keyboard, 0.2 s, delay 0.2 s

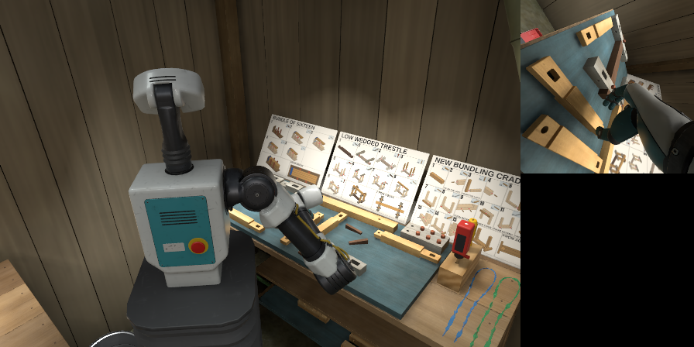R 121 864 1267, 40 82 41, -72 0 70, 44, tips 15 17 124, 24 77 125, 6 77 125, -10 40 66, -21 39 60. Base. Camera 960, -3 47 88, 100 7 0

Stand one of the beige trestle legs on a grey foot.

> f23 x1
